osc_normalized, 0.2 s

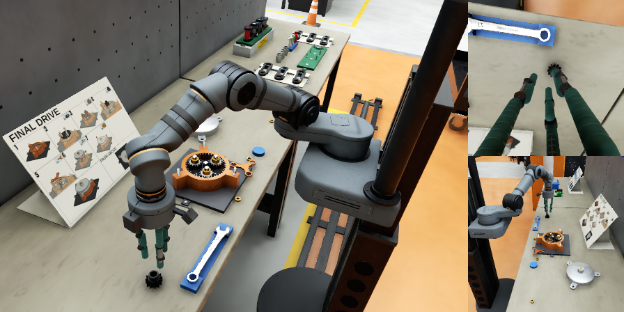R 407 469 80, -1 -1 -100, -76 65 0, 40. Base. Camera 59 974 818, 26 -77 -58, -92 -38 8

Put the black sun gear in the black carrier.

[-0.025, 0.106, -0.097, -0.001, -0.006, 0.037, 0.38, 0.000, 0.000, 0.000]
